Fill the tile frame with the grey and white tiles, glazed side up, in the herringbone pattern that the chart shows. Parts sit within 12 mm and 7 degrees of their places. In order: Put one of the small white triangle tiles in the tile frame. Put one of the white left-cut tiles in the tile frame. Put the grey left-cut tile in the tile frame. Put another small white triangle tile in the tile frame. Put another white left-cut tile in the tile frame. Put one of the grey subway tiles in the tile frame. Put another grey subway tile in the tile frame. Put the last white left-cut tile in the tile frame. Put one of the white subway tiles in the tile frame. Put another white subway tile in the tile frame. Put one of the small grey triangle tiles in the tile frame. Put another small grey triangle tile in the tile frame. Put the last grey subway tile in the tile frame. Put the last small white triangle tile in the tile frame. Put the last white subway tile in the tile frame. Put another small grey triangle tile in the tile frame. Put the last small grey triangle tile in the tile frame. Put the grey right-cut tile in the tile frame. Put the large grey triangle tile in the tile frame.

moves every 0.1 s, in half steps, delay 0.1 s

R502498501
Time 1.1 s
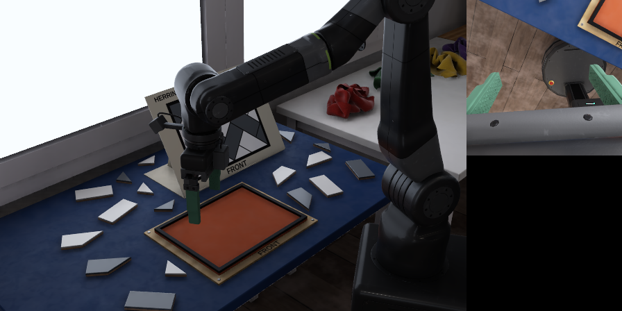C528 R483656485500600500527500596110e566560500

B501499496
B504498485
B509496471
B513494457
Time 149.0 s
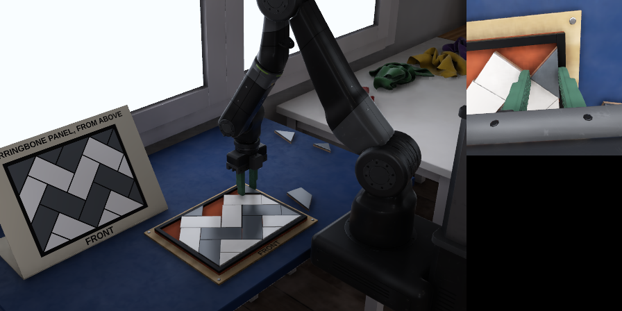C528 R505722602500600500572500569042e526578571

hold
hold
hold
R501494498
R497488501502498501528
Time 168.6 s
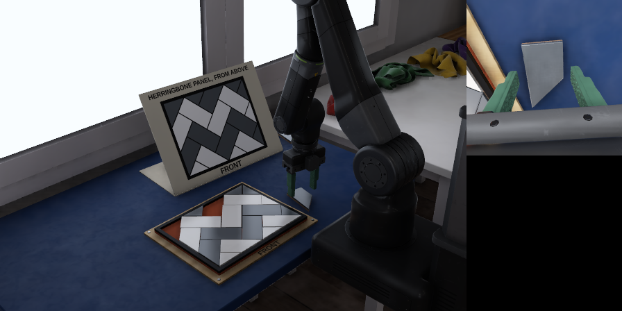C528 R543722601499600500585501552064e542573579

R501516498
R500508500500500500481
hold
R501500498
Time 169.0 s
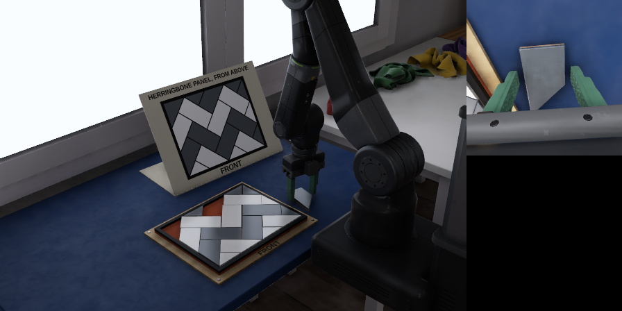C528 R543726601499600500585501552064e539576583

hold
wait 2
R501498498500500500494
R501490498
R498478499500498500500
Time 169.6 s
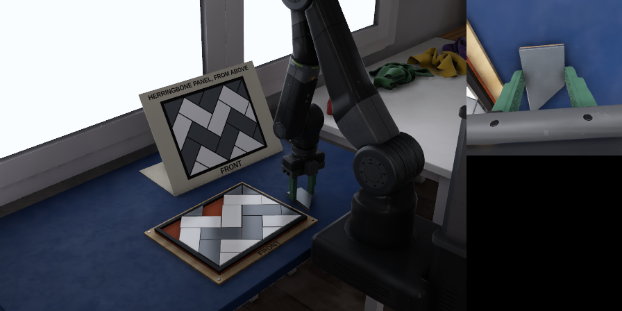C528 R543726601499600500585501552050e538576583

R491462496500488500500
R480452491500476500500
R466460486500458500500
R454474486500444500500
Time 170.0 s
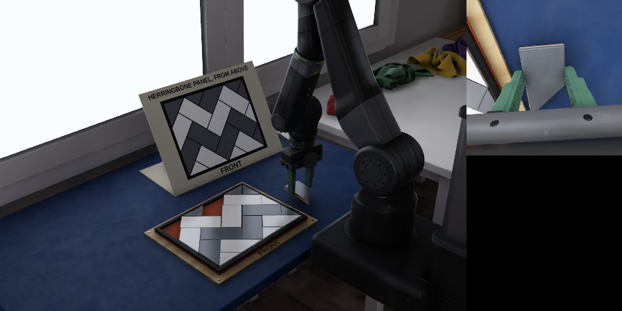C528 R540718600500600500580501560050e543571575

R445486485500434500500
R442494482500428500500
R441498479500428500500
R440500481499428502500
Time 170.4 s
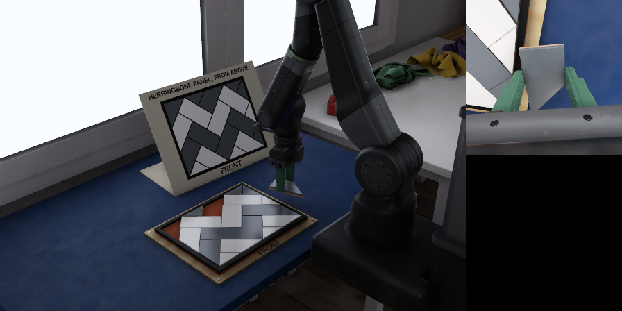C528 R529715597500600500543500590050e541569568

R440500481499428502500
R440498481500428500500
R442498482500428500500
R443500481499428502500
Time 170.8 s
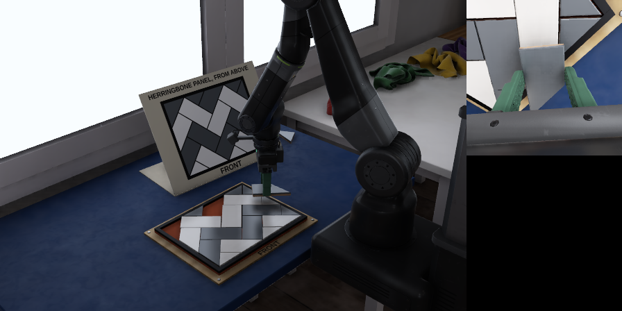C528 R515715593501600500488500599050e535571563

R440500481499428502500
R440498481500428500500
R442500482500428500500
R443502481499428502500
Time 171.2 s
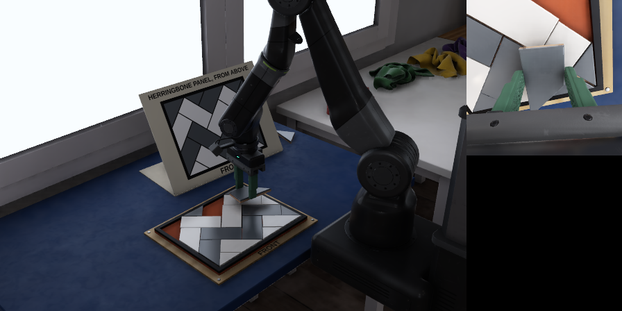C528 R502715589501600500438501578050e529573560

R443506481499428502500
R445510482500428500500
R448512484500434500500
R456510487499444502500
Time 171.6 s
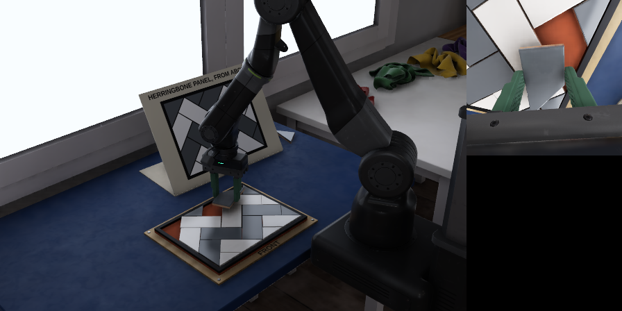C528 R489717585501600500406501534050e522576557

R470508491501462503500
R483504493502478501500
R493500496500488500500
hold
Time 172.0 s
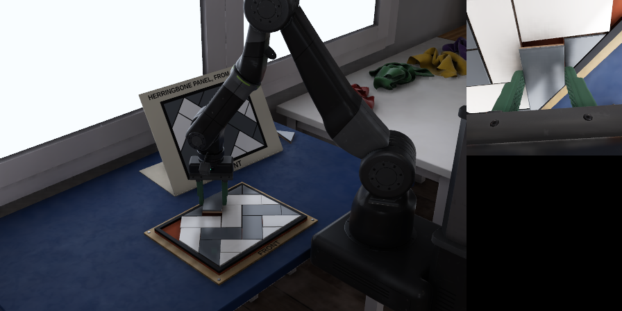C528 R481719583501600500400501503050e517579555

hold
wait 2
R504498501
hold
hold
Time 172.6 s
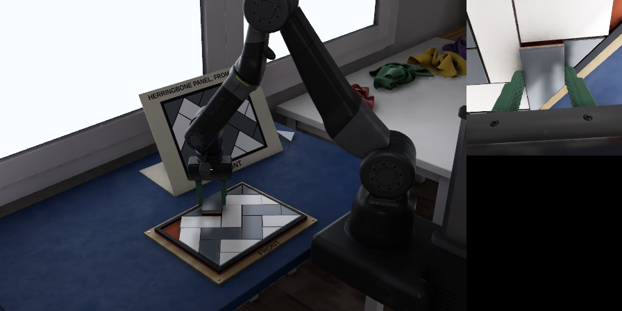C528 R481719583501600500400501501050e517579555

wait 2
R504502498
R504506498
R504510498
R503508499
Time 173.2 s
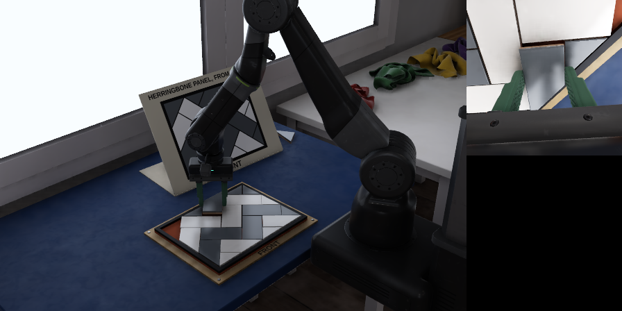C528 R482720583501600500400501501050e517580555

R503506499
R504504501500500500510
R503500499500500500508
R503498499
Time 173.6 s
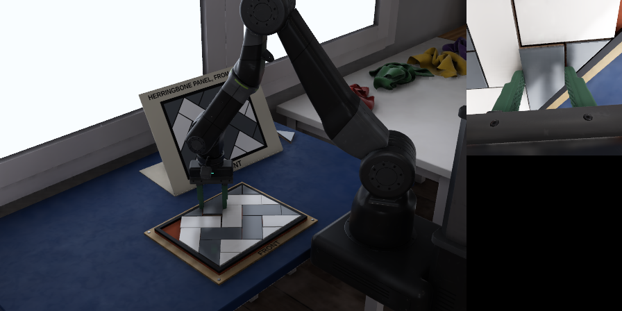C528 R482721583501600500400501501050e516581556

hold
hold
hold
hold
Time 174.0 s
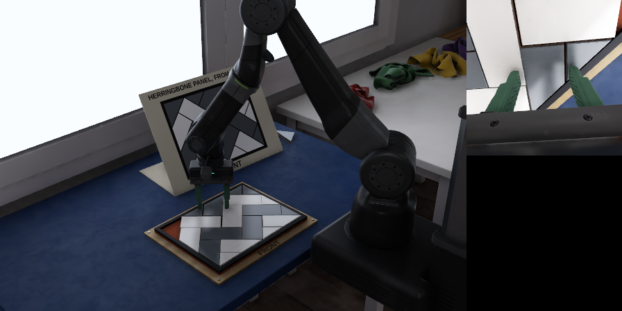C528 R482721582501600500400501501058e516581556

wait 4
R502494501
R505488503500504500506
R514482519500512500500
R526478537500522500500
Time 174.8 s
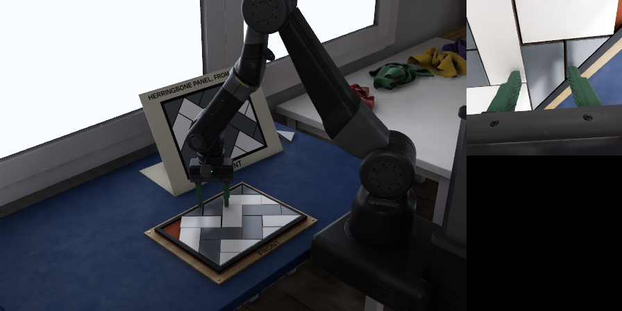C528 R482720583501600500400501504058e517580556

R544480559500538500500
R562486576502552501500
R578494584502560501500
R589498587500564500500
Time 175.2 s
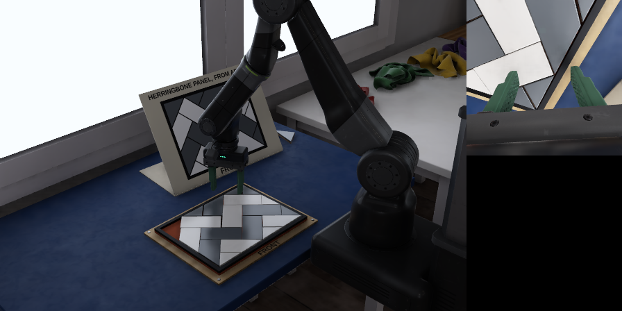C528 R493716597501600500406501535064e523577563

R595498584500566500500
R599498582500568500500
R600498580501568498500
R597500581501566498500
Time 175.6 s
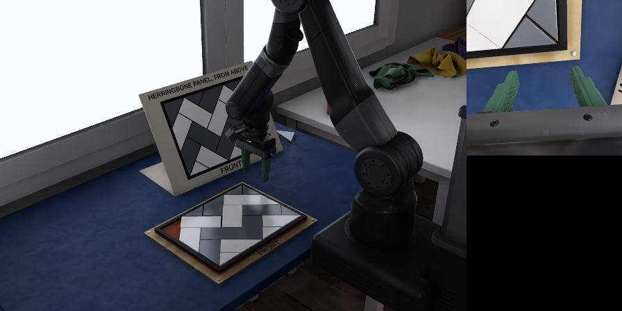C528 R514716616500600499436501577064e533576576

R595500584501566498500
R593500587501566498500
R587500593501566498500
R579498597501566498500
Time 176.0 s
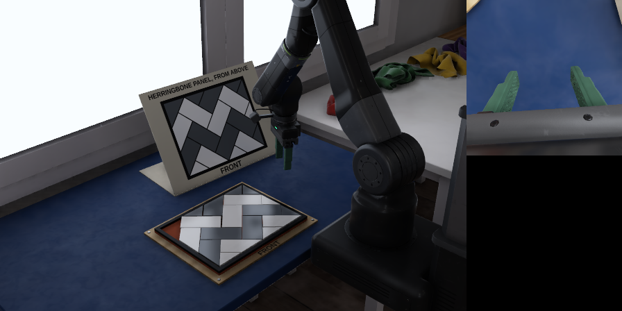C528 R534716635500600499481501598064e544577589

R566498605501566498500
R553500614501566498500
R534502620501566498500
R516502622501566498500
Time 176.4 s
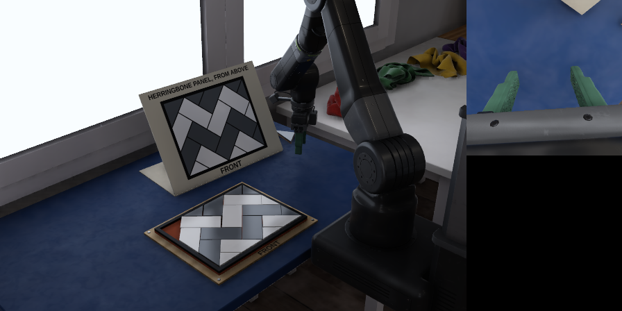C528 R548717659500600499531501595064e553583602

R497504621501566498500
R484506620503566499500
R474508606503560499500
R471506589502550501500
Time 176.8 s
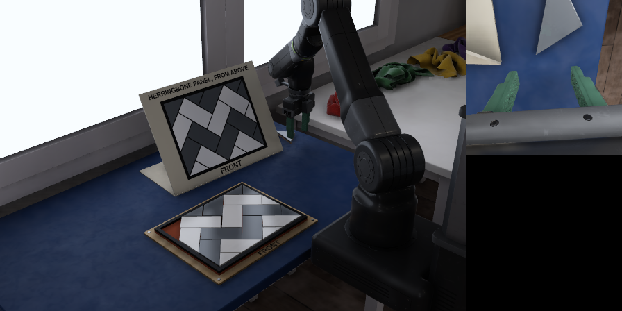C528 R546718686500600499573501568064e554596616

R476504561502536501500
R484502535502522501500
R491500513
R496498502500502500500
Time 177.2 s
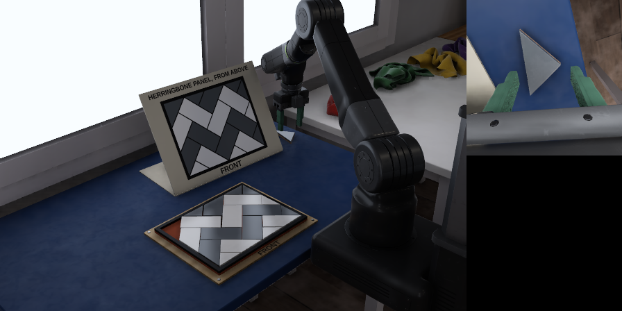C528 R542719698499600499587501549064e552606623

hold
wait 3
R501498496
R499498494
hold
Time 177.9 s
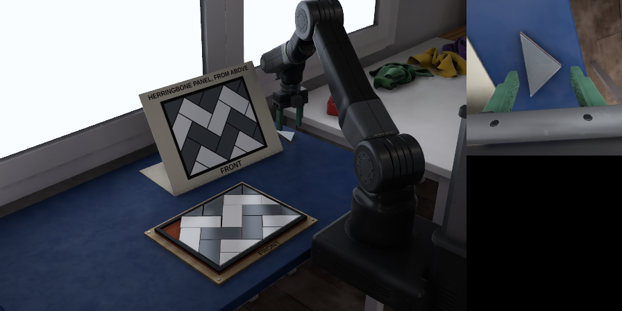C528 R542719698499600499587501548064e551607623

hold
hold
R498508499
R498520499
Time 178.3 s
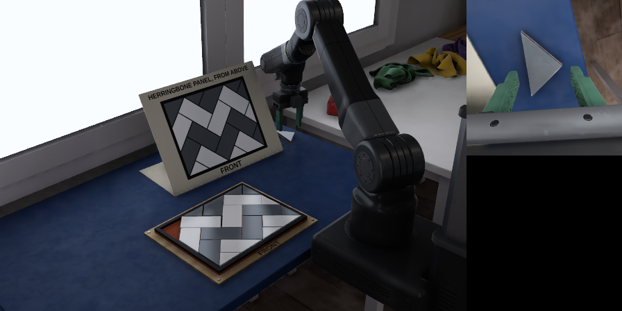C528 R541719698499600499587501549064e551607623

R498526499
R499524497
R499516497
R499506497
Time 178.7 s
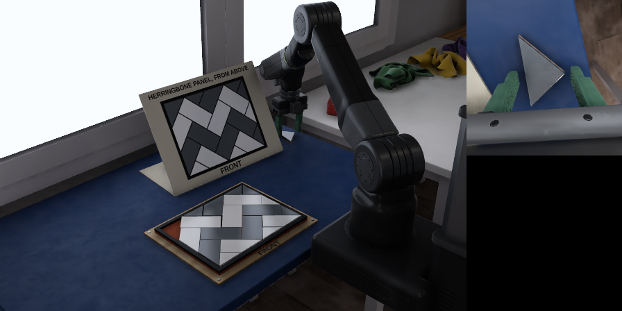C528 R541725698499600499587501549064e551610625

R501500498
R501500498503500499481
hold
R499498497500500500500
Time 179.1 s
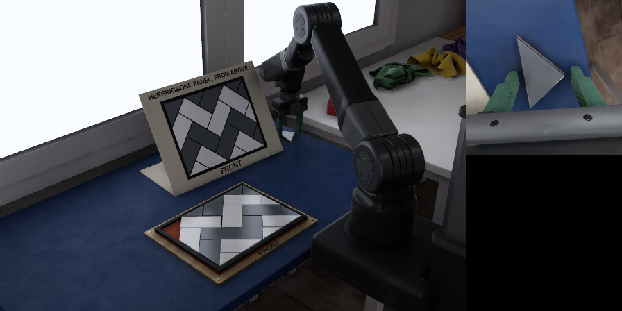C528 R541726698500600500587500549063e550610625

hold
hold
hold
R501488496500500500495
R503474492500498500500
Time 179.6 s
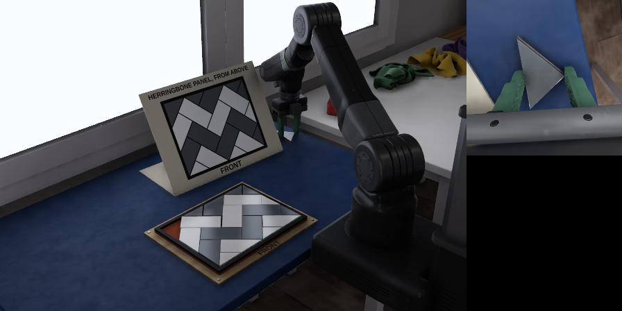C528 R541726698500600499587501549049e550610625

R509460480500490500500
R518452459500482500500
R528456430500470500500
R534470404500460500500
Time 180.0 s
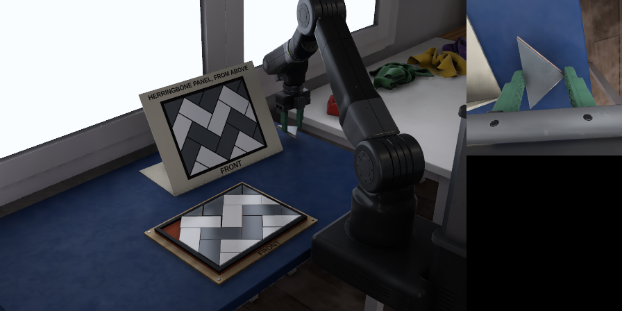C528 R544717692499600500582501557049e552603621

R533484387500454500500
R529494379498450499500
R519498375498448499500
R507498372500448500500
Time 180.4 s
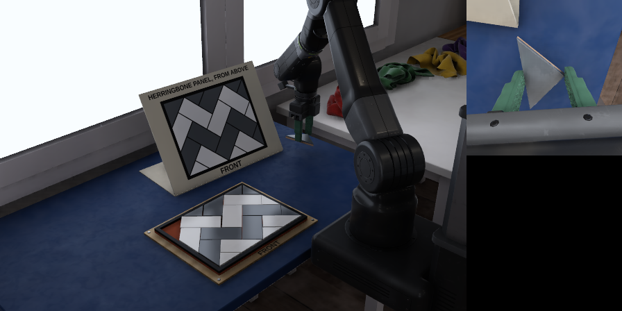C528 R551715667500600500556501583049e556587608

R493498372500450500500
R479498374498450499500
R458498380498448499500
R444498387500448500500
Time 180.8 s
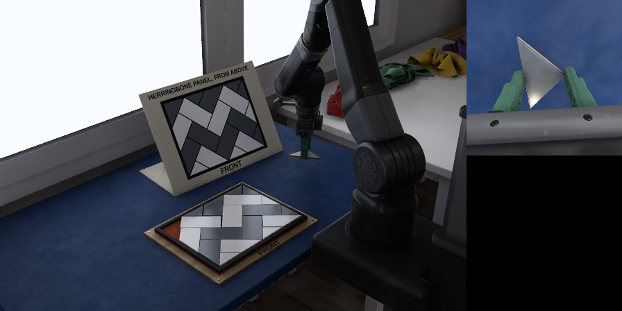C528 R548715640500600500520500598049e554577595

R428498396499450502500
R418498403499450502500
R409500414499448502500
R403500419497448501500
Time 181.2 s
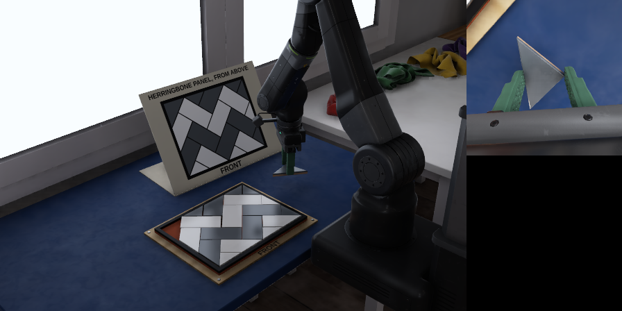C528 R532714618500600500481500598049e545573581

R396498425498450499500
R393498430499450502500
R392500431499448502500
R390500435499448502500
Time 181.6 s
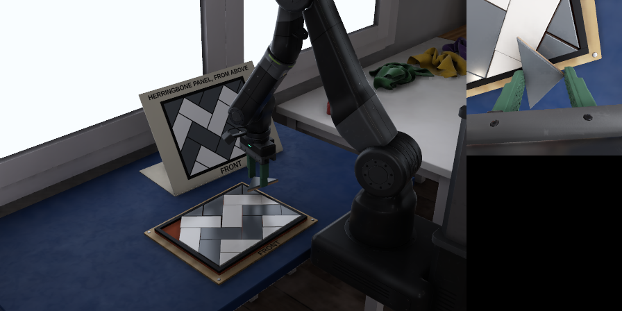C528 R509714602501600500444501583049e534573569

R390498435499450502500
R390498435499450502500
R392500431499448502500
R393504430499448502500
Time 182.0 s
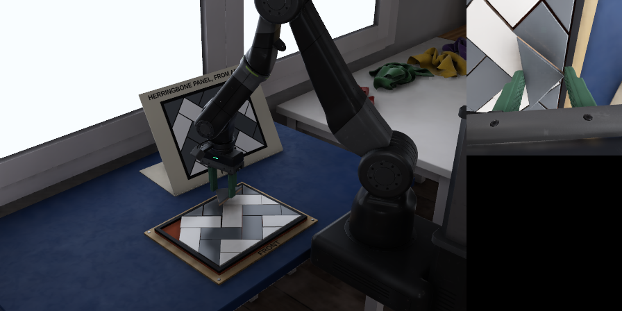C528 R485715587501600500417501555049e523576559

R396508425499450502500
R403510419499450502500
R418510422499454502500
R435510429499462502500
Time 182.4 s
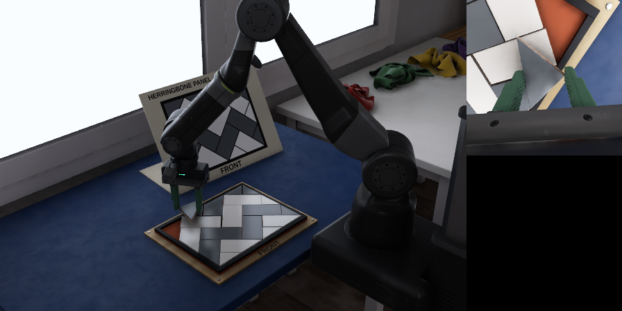C528 R464717570501600500402501519049e513582548

R457508449500474500500
R475504469500484500500
R490500486499492502500
R498498496
